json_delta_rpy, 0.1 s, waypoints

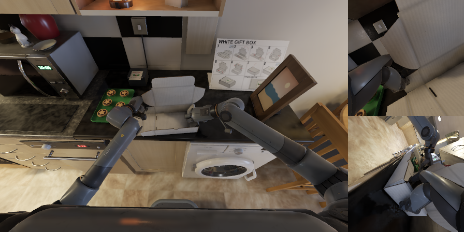R 525 -98 38, 43 15 -89, -8 99 13, 29, tips 16 24 124, 26 72 125, 6 69 124, -13 41 64. L 588 161 53, 34 -25 -91, -94 -3 -35, 0, tips 16 -45 121, 24 -58 127, 6 -57 126, -14 -43 56. Base. Head 1 52. Camera 123 2 590, 61 1 -79, 1 -100 0

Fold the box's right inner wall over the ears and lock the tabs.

{"right": {"position": {"x": -2.9, "y": -3.6, "z": 0.2}, "rotation": {"roll": 5.1, "pitch": 8.3, "yaw": 3.6}, "thumb": {"thumb_x": 0.0, "thumb_y": -0.4, "thumb_z": -0.5}, "index": {"index_x": 0.0, "index_y": -0.2, "index_z": 0.1}, "middle": {"middle_x": 0.0, "middle_y": -0.1, "middle_z": -0.1}, "ring": {"ring_x": 0.0, "ring_y": 0.0, "ring_z": -0.3}}, "left": {"position": {"x": -0.5, "y": -2.1, "z": -10.0}, "rotation": {"roll": 0.1, "pitch": 0.8, "yaw": -0.2}, "thumb": {"thumb_x": 5.9, "thumb_y": -26.1, "thumb_z": -13.8}, "index": {"index_x": -2.1, "index_y": 21.9, "index_z": -9.0}, "middle": {"middle_x": 0.0, "middle_y": 16.7, "middle_z": -8.7}, "ring": {"ring_x": 0.1, "ring_y": 0.0, "ring_z": -0.1}}, "head": {"pan": 0.3, "tilt": -0.4}}
